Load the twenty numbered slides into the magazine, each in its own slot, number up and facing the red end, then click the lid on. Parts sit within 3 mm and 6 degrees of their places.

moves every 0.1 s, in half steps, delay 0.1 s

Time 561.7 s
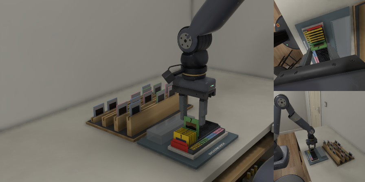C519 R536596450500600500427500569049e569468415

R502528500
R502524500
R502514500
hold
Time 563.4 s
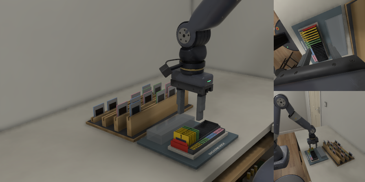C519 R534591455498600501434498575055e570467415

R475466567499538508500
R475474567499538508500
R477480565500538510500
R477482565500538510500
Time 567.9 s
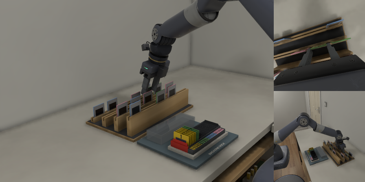C519 R508599526476595521565500576049e559501450

R503442493500496500500
R507430484500490500500
R514426465500480500500
R521432447500470500500
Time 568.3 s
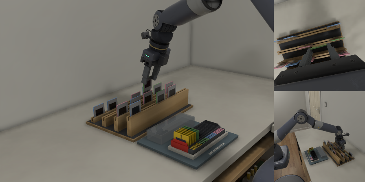C519 R509588525475595520562500579049e561495447

R524446439500466500500
R526462439498466500500
R525474437498464498500
R525480437500464500500
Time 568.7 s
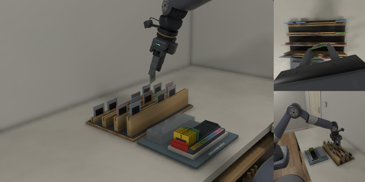C519 R514575511471595513538500592049e567483438

R525486437500464500500
R527490436498464500500
R526494439498464500500
R526498439500464500500
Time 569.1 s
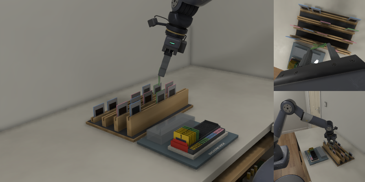C519 R519573497469595504512500599049e572475431

R525500437500464498500
R527502434500464498500
R527504436498464500500
R525508437498464500500
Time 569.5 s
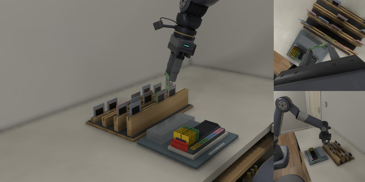C519 R524573484469595496484499599049e576470425

R528510438500464500500
R527512436500464500500
R527516436498464500500
R528518438498464500500
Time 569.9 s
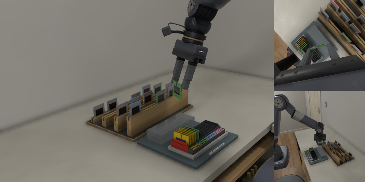C519 R530576470471595488459499591049e578467420

R528522438500464500500
R528528438500464498500
R525534445500468498500
R521534458500476500500
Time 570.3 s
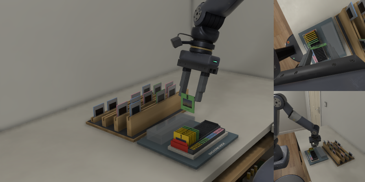C519 R535581458476595481438500578049e579465417

R515534471500484500500
R507528484500490500500
R503516493
R502504498
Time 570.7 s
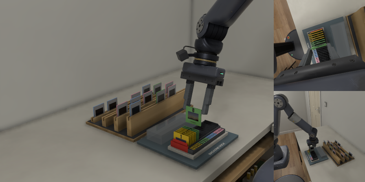C519 R538589451479595478427500569049e577466419

hold
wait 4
R500500502
hold
hold
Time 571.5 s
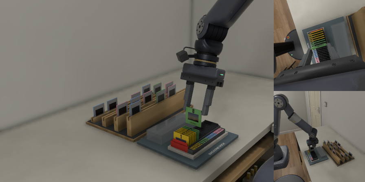C519 R538589451479595478428500569049e577467419

R502498500
hold
R502506500
R502522500
R502534500500500502500
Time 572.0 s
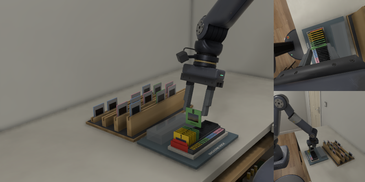C519 R538590452479595478428500569049e577467420

R500536500
R500536498
R502534500
R502530500
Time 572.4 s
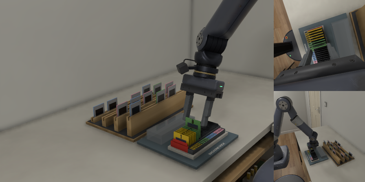C519 R538598452478595478427499569049e574470425

R502526500
R502520498
hold
hold
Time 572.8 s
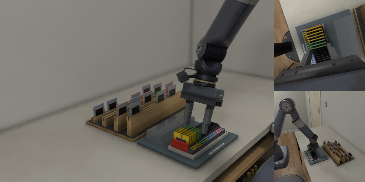C519 R538603452478595478428499569049e572474429

R500500500
hold
R500500500500500500510
R502500500500500500507
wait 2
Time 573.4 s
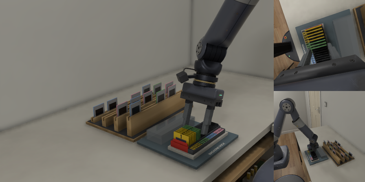C519 R538603452478595478428499569056e572474429

R500488500
R500470500
R499456504500506498500
R495448515501516496500
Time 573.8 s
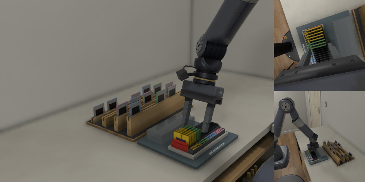C519 R538601452478595478428499569056e573472427

R488450524501524494500
R486460533501532494500
R484470537501536492500
R485474539499538492500
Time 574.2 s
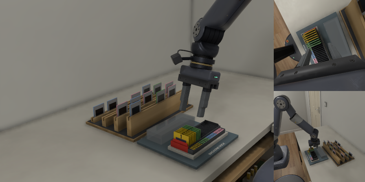C519 R535591457478596482440501580056e576468422

R483478540501536492500
R484482537501536492500
R484484537501538492500
R484486537501538492500
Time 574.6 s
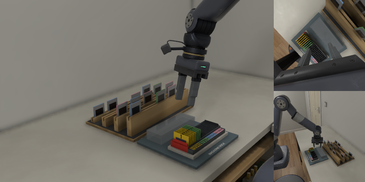C519 R532586465480597488465505594056e575469422

R484486537501536492500
R484486537501536492500
R484488537501536492500
R484490537500538490500
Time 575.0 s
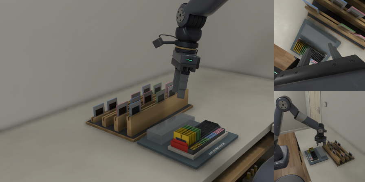C519 R528583474484598493493506600056e573470423

R486490537501538492500
R486492535501536492500
R484492537503536491500
R484494537503538491500
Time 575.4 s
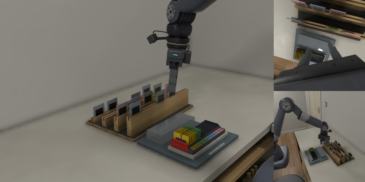C519 R525581482489599497521506598056e569473427

R486494537501538492500
R486496537501536492500
R486498533501534492500
R489500528501530494500
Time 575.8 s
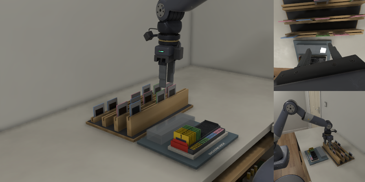C519 R521580490495600499548503588056e565478431

R492504522501524494500
R497506515501516496500
R497506509500508498500
R500502502500504500500
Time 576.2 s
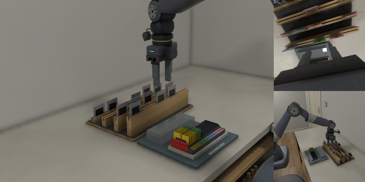C519 R519581495500600500563500577056e562482434

hold
hold
R502498500
R502508500
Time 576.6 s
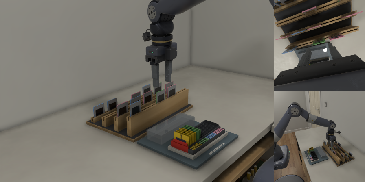C519 R518581496500600500565500576056e562483435

R502524498
R502536498502500502500
R502538500
R502532500
